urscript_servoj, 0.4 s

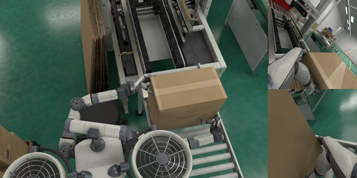R joints -26 62 91 35 -107 78 -168, 195 -718 713, 74 38 -56, 24 -92 -30, 96, tips 16 -24 116, 21 119 116, 4 120 117, -12 121 113, -28 116 94. L joints 102 -17 -88 71 51 -24 137, 373 -387 955, -30 -92 -24, -95 30 5, 96, tips 0 20 117, 21 -106 124, 4 -106 126, -13 -107 122, -28 -104 102. Torso joints 325. Camera -412 -123 2335, 49 -8 -87, -18 -98 -1
servoj([-0.4518, 1.0891, 1.5862, 0.6086, -1.8683, 1.3567, -2.9277]) # right
rq_move(0) # right
set_thumb([0.016, -0.024, 0.116]) # right
set_index([0.021, 0.119, 0.116]) # right
set_middle([0.004, 0.120, 0.117]) # right
set_ring([-0.012, 0.121, 0.113]) # right
set_little([-0.028, 0.116, 0.094]) # right
servoj([1.7860, -0.2993, -1.5423, 1.2428, 0.8842, -0.4148, 2.3892]) # left
rq_move(0) # left
set_thumb([0.000, 0.020, 0.117]) # left
set_index([0.021, -0.106, 0.124]) # left
set_middle([0.004, -0.106, 0.126]) # left
set_ring([-0.013, -0.107, 0.122]) # left
set_little([-0.028, -0.104, 0.102]) # left
set_torso([0.325])

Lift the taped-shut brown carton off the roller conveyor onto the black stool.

servoj([-0.4443, 1.0890, 1.5806, 0.6082, -1.8535, 1.3853, -2.9389]) # right
set_thumb([0.015, -0.024, 0.116]) # right
set_index([0.023, 0.106, 0.121]) # right
set_middle([0.007, 0.107, 0.121]) # right
set_ring([-0.011, 0.114, 0.116]) # right
set_little([-0.029, 0.116, 0.094]) # right
servoj([1.7642, -0.3513, -1.5074, 1.2228, 0.7933, -0.4870, 2.4597]) # left
rq_move(3) # left
set_thumb([0.038, -0.011, 0.126]) # left
set_index([0.021, -0.105, 0.124]) # left
